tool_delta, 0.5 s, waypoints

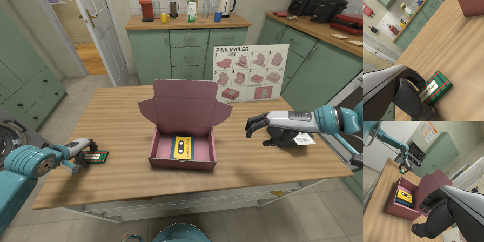R 233 336 227, -22 97 12, -85 -25 46, 38, tips 15 20 124, 21 73 126, 4 73 125. L -381 515 253, -9 100 1, 0 1 -100, 56, tips 16 -12 125, 21 -82 126, 4 -83 125. Base. Head 0 49. Camera 1331, 0 75 66, 100 0 0

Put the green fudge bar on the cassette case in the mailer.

R500500500500500500499t500500500i500500500m500500500 L500500500500500500473t502465491i499525495m500513498 B500500500
